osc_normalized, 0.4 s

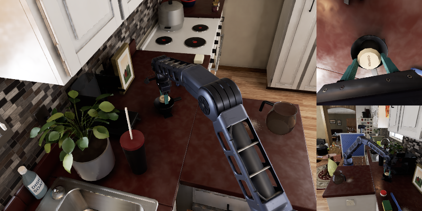R 808 512 95, 0 0 -100, 83 56 0, 66. Camera -151 181 967, 69 27 -67, 28 -95 -9

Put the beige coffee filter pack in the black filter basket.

[0.001, 0.010, 0.000, 0.000, 0.006, 0.004, -0.13]
